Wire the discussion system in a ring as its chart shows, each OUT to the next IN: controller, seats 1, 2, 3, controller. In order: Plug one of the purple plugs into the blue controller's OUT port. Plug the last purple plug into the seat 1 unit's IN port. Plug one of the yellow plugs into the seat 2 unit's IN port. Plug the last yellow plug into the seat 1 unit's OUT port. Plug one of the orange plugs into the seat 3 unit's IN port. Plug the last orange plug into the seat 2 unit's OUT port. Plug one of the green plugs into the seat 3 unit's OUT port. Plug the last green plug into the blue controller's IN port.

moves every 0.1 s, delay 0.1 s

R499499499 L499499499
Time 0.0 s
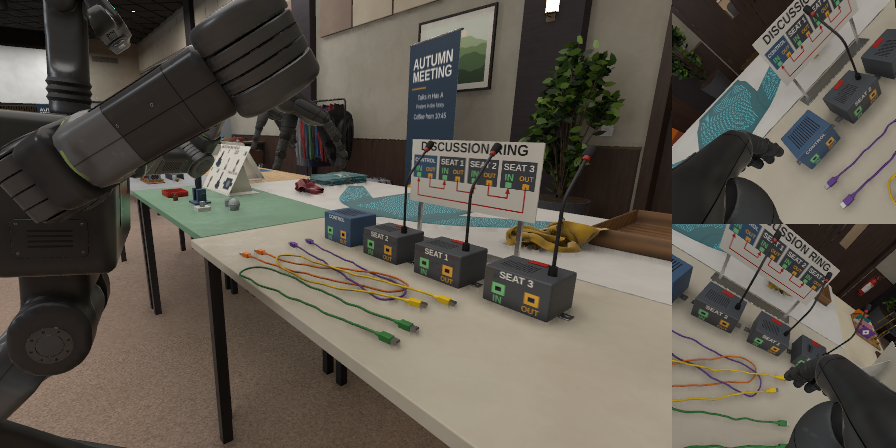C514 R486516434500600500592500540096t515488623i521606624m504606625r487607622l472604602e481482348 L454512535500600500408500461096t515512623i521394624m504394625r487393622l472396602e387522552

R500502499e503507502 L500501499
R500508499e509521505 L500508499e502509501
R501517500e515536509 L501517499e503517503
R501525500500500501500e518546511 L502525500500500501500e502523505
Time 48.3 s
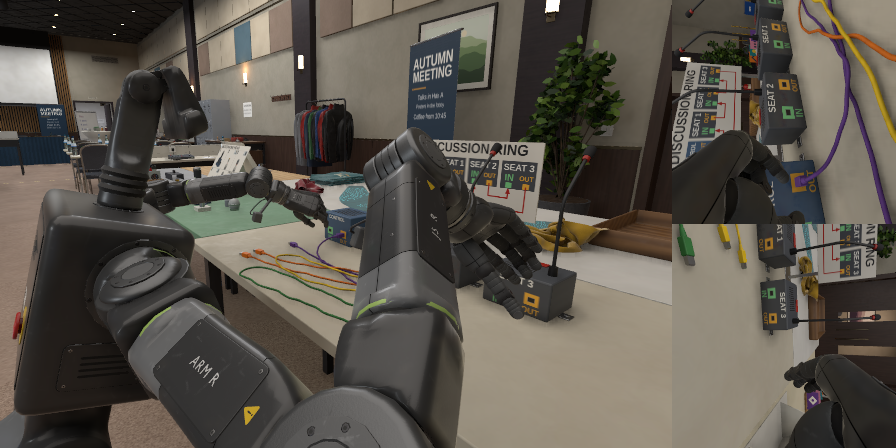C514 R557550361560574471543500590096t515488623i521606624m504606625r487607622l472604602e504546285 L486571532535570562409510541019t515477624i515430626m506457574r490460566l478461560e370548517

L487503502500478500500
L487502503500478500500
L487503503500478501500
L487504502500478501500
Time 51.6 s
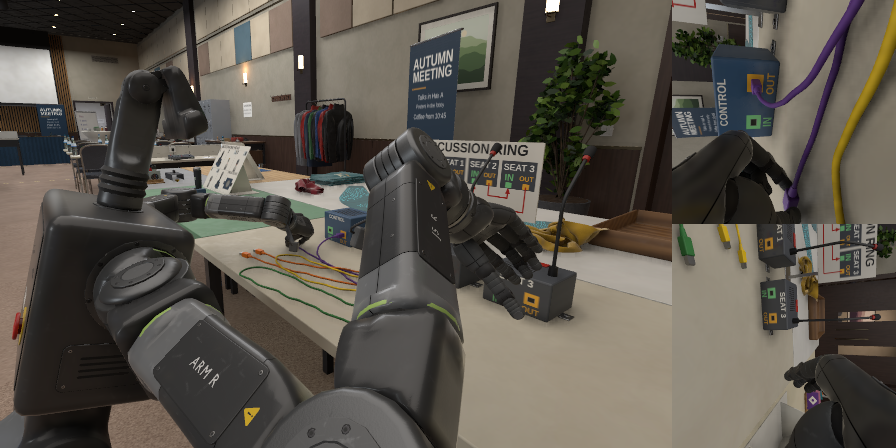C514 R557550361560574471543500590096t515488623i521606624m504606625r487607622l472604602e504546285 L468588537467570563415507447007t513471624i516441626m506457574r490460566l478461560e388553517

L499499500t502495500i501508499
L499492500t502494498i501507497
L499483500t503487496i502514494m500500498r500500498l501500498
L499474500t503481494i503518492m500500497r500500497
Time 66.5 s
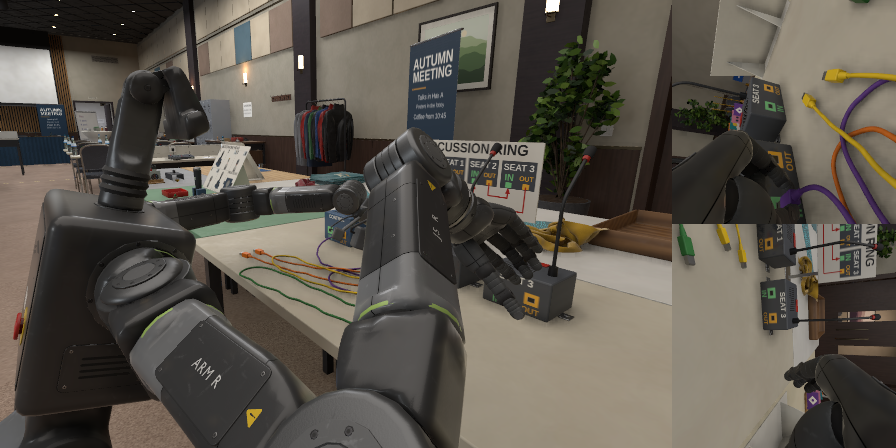C514 R557550361560574471543500590096t515488623i521606624m504606625r487607622l472604602e504546285 L547580469545584531429513569004t513468624i517444626m507455562r490457556l478458551e436548498

L500499501499498500500
L502499502498498500500
L503500503497497500500
L504500502497497500500
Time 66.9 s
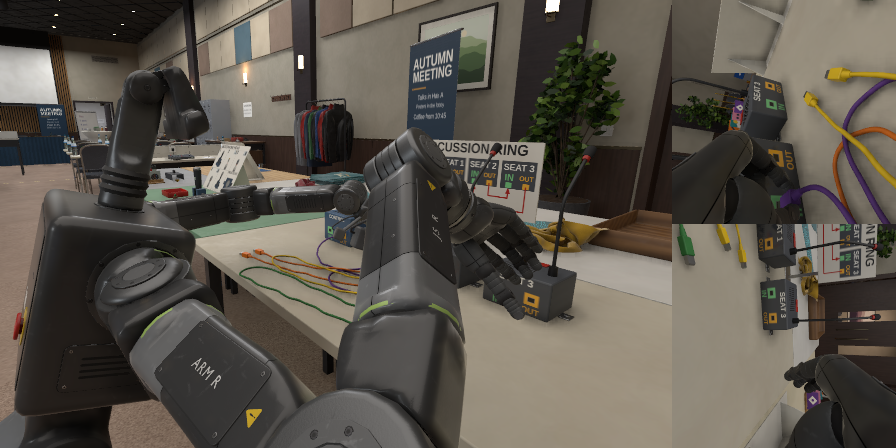C514 R557550361560574471543500590096t515488623i521606624m504606625r487607622l472604602e504546285 L547580470544585530427514567004t513468624i517444626m507455562r490457556l478458551e436548498

L503500502498498500500
L503500501
L503499502
L504499502
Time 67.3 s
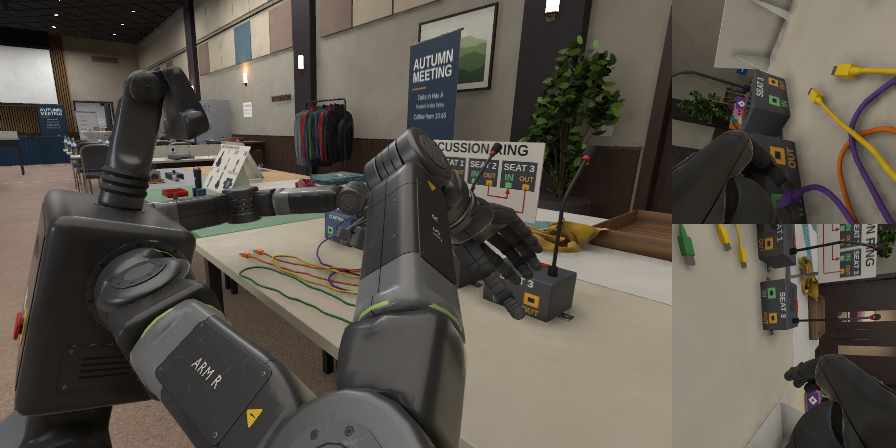C514 R557550361560574471543500590096t515488623i521606624m504606625r487607622l472604602e504546285 L549580470543585529426515565004t513468624i517444626m507455562r490457556l478458551e437549497

L504499504
L503499505t504480493i503519492
L502500506t503477492i503522490
Lt501474490i501526487
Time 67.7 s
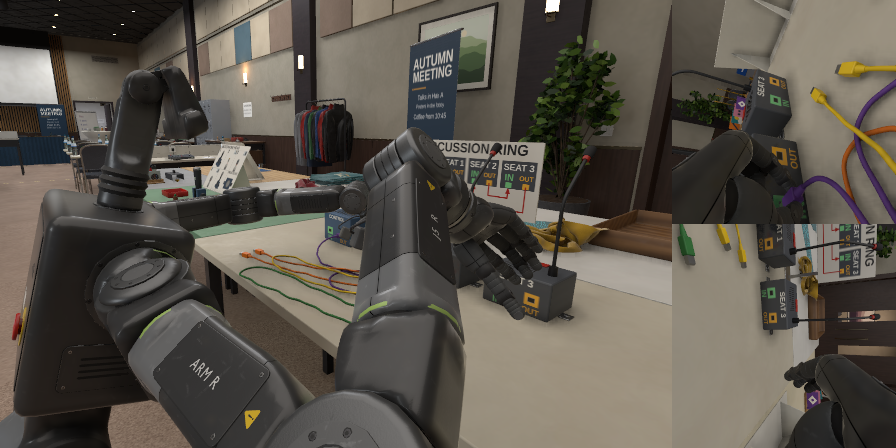C514 R557550361561574471543500590096t515488623i521606624m504606625r487607622l472604602e504546285 L550580471543585529426515565003t517468624i525446626m507455562r490457556l478458551e438549495

Lt501477492i495523489
Lt504474490i501525488
Lt507471488i504528486
Lt507467486i505530484
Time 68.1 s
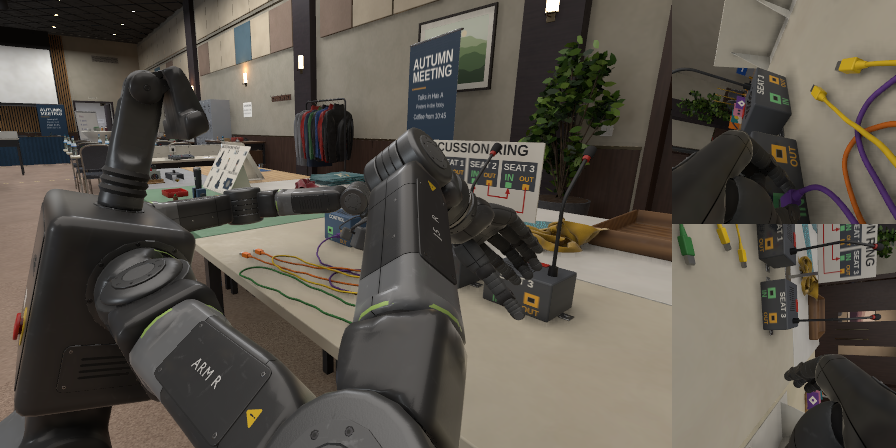C514 R557550361560574471543500590096t515488623i521606624m504606625r487607622l472604602e504546285 L551580471543585529426515565004t513468624i517445626m507455562r490457556l478458551e438549495

Lt508466485i506531483
Lt508464483i507533481
L501498503t508463482i507534480
L503498504i507535480
L504498506
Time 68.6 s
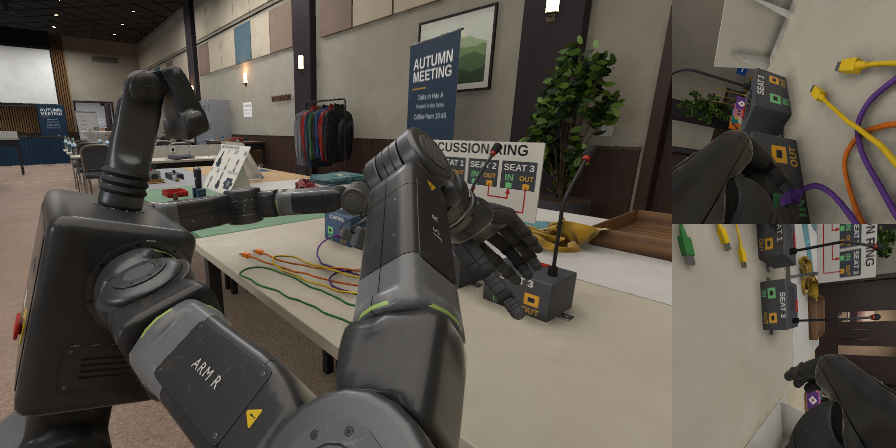C514 R557550361560574471543500590096t515488623i521606624m504606625r487607622l472604602e504546285 L551580471543586529426515565003t514468624i517445626m507455562r490457556l478458551e439549495

L505499508
L506499510
L507499511e505498495
L507499510t504464483i507536478
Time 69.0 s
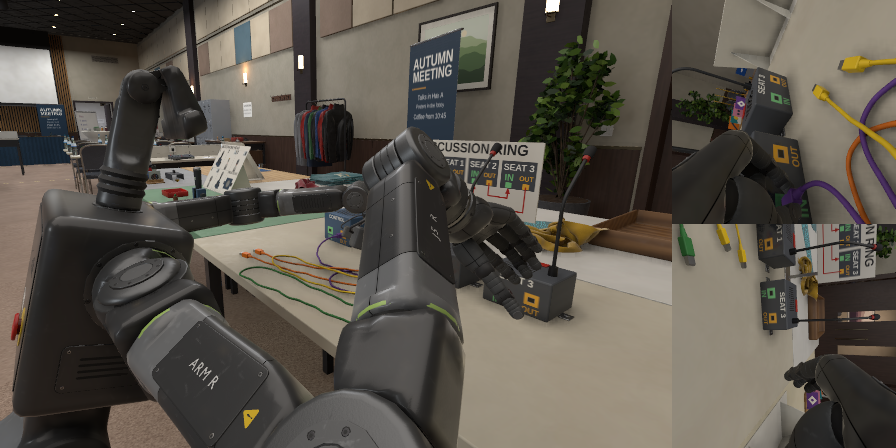C514 R557550361561574471543500590096t515488623i521606624m504606625r487607622l472604602e504546285 L552580472543586528426515566004t515468624i517446626m507455562r490457556l478458551e440549494

hold
L502500506
L499500504
L499500503
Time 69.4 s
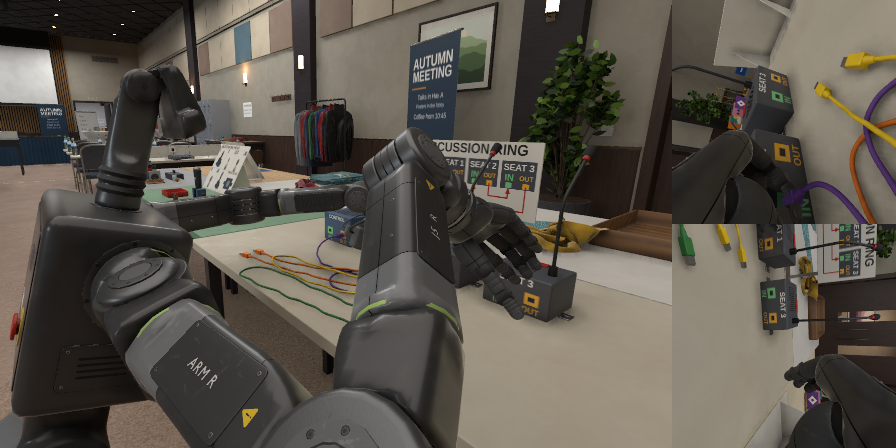C514 R557550361561574471543500590096t515488623i521606624m504606625r487607622l472604602e504546285 L553580472543586528426515565004t515469624i517446625m507455562r490457556l478458551e440549493

hold
L500499504
hold
hold
hold
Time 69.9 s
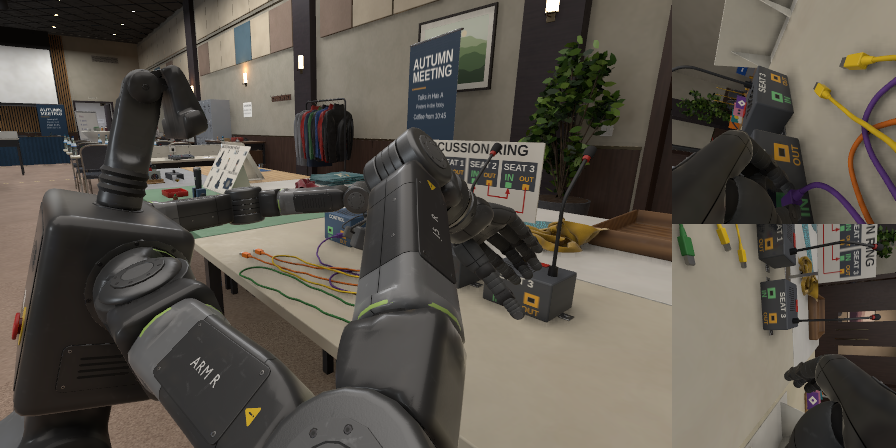C514 R557550361560574471543500590096t515488623i521606624m504606625r487607622l472604602e504546285 L552580472543586529426515565004t514469624i517446625m507455562r490457556l478458551e440549494

Ri498500500m500488501r500494501l500499500
Ri496500500m500457488r500467498l502482507
Ri495500500m502441464r502438474l505451500 Lt506463482
Rm502454454r502444453l507437475
Ri498500500m502479464r503467451l505454453
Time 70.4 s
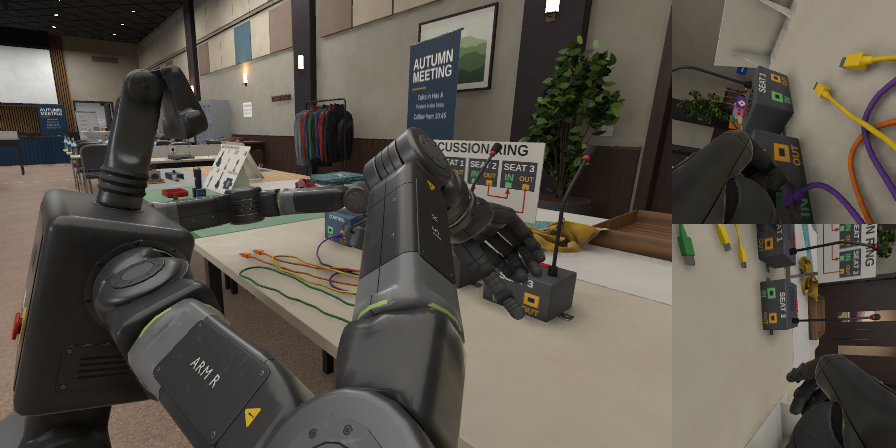C514 R557550361560574471543500590074t515488623i516605624m505548594r488547599l476556603e504546285 L552580472543586529426515565004t514469624i517446625m507455562r490457556l478458551e440549494

Rm501495484r502492471l503482460
Rm500498493l500499479
Rm500499495l501500496
Rt500505501i499495501r500501496l501501496 L499499503
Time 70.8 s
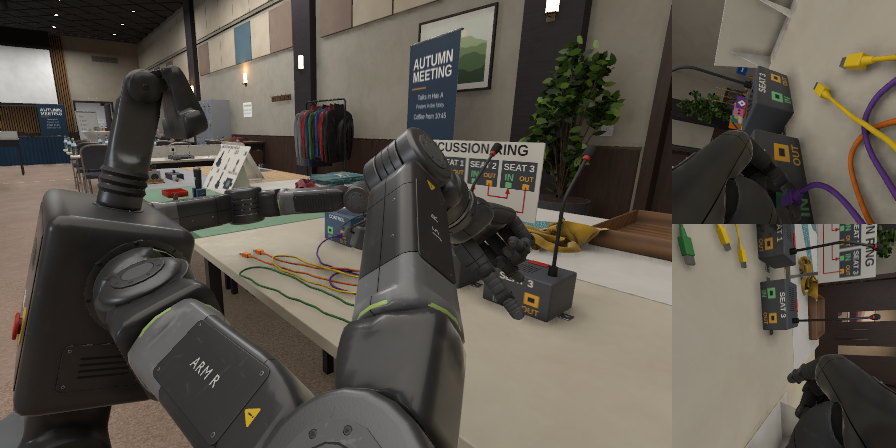C514 R557550361561574471543500590072t515488623i516605624m506543577r490539570l478538562e504546285 L552580472543586529426516565004t514469624i517446626m507455562r490457556l478458551e440549494

Rt500510501i499489501 L497499501
Rt500512501i500489501l500501498 L496499500
Rt500513500i500488500
Rt500512500i500487500 Lt505478493i504521491
